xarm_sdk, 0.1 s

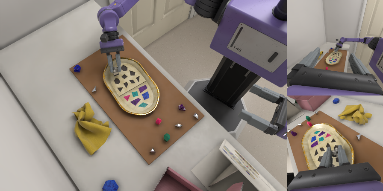R 442 -434 69, 54 56 -63, 68 -73 -7, 22. L 410 56 336, 7 -99 -7, -98 -6 -18, 94. Camera 799 -31 928, -35 -25 -91, -60 80 1
right.set_servo_cartesian([442.3, -433.7, 69.3, -174.0, -51.0, 38.3])
right.set_gripper_position(199)
left.set_servo_cartesian([410.4, 56.0, 336.2, -111.3, -78.8, -155.0])
left.set_gripper_position(850)

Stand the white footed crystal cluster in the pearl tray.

right.set_servo_cartesian([434.5, -445.6, 68.1, -172.9, -50.9, 39.5])
right.set_gripper_position(127)
left.set_servo_cartesian([410.4, 56.5, 336.2, -111.2, -78.8, -155.1])
